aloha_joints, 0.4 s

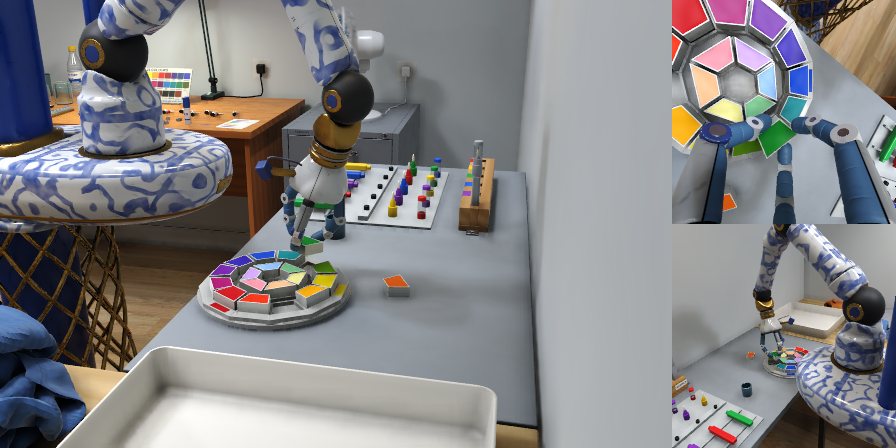R joints 9 44 -8 107 12 53 -115, 405 -72 858, -35 17 -92, 2 99 17, 29, tips 0 -24 147, 15 9 145, -22 14 146. Torso joints 575. Base. Camera 717 -1038 1253, -24 91 -35, 97 25 -1
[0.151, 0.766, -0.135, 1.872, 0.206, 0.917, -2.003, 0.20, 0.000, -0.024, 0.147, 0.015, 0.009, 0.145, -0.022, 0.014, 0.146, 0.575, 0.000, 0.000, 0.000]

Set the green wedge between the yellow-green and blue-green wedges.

[0.142, 0.799, -0.115, 1.862, 0.215, 0.895, -1.996, 0.10, 0.000, -0.020, 0.146, 0.015, 0.009, 0.145, -0.017, 0.008, 0.144, 0.575, 0.000, 0.000, 0.000]
